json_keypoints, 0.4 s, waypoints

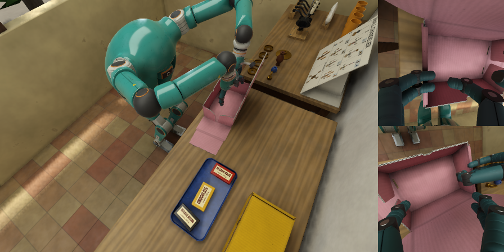R 535 -19 135, 5 35 -94, 20 91 35, 120, tips 0 -70 145, 12 68 147, -12 68 147. L 501 84 87, 3 -24 -97, 6 -97 24, 20, tips 0 20 129, 12 -17 130, -12 -17 130. Base. Camera 715 -604 785, -32 43 -84, 85 52 -6
{"right": {"points": [529.0, -61.4, 247.2, 520.9, -83.5, 110.2, 549.5, 44.5, 159.7], "thumb": [0.0, -69.6, 145.4], "index": [11.5, 67.5, 146.6], "middle": [-11.5, 68.0, 146.6]}, "left": {"points": [497.7, 112.6, 203.0, 502.0, 64.5, 91.3, 499.7, 103.5, 81.7], "thumb": [0.0, 19.9, 129.2], "index": [11.5, -17.3, 130.3], "middle": [-11.5, -17.4, 130.0]}, "base": [0.0, 0.0, 0.000]}

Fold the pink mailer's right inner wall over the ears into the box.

{"right": {"points": [529.1, -83.3, 246.7, 520.8, -103.7, 109.6, 548.4, 23.7, 160.3], "thumb": [0.0, -68.8, 145.8], "middle": [-11.5, 67.9, 146.7]}, "left": {"points": [497.3, 112.1, 209.7, 500.2, 55.3, 100.6, 496.3, 107.8, 86.7], "thumb": [0.0, 19.3, 129.3], "index": [11.5, -32.3, 138.3], "middle": [-11.5, -31.4, 138.9]}, "base": [-0.1, 0.0, 0.000]}
